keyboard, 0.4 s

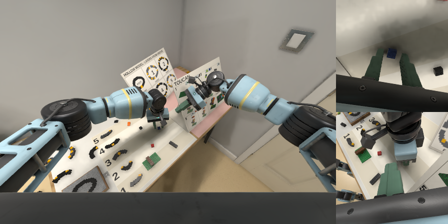R 50 418 389, -76 61 -22, -28 0 96, 0. L -54 562 397, -1 100 0, -99 -1 -17, 30. Base. Head 0 48. Camera 588, 0 74 67, 100 0 0

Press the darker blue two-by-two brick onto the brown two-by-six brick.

L> f8
